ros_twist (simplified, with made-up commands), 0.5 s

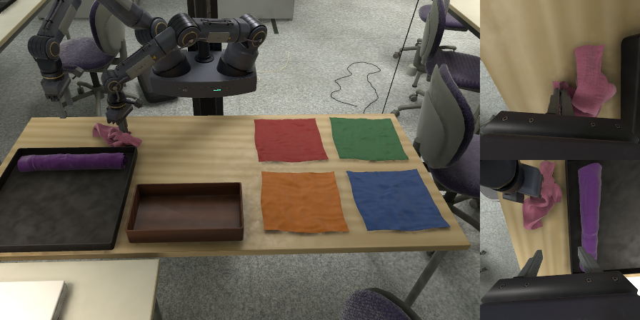R 459 -463 182, 0 0 -100, 100 -1 0, 70. L 376 -310 13, 0 0 -100, 95 -33 0, 2. Base. Camera 1567 88 927, -74 4 -67, 4 100 1

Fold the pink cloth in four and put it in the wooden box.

right_twist: {linear: {x: 0.000, y: 0.000, z: 0.000}, angular: {x: 0.00, y: 0.00, z: 0.00}}
right_gripper: {position: 0.070}
left_twist: {linear: {x: -0.013, y: 0.034, z: 0.045}, angular: {x: 0.00, y: 0.00, z: 0.01}}
left_gripper: {position: 0.002}
cmd_vel: {linear: {x: 0.000, y: 0.000}, angular: {z: 0.000}}
